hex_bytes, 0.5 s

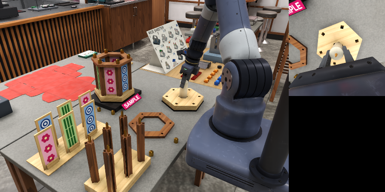R 199 523 1045, -18 98 11, 55 1 83, 39. Base. Camera 628, 0 49 87, 100 1 0

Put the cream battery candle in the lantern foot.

7EB7FE84580E7F7803FFF800800800
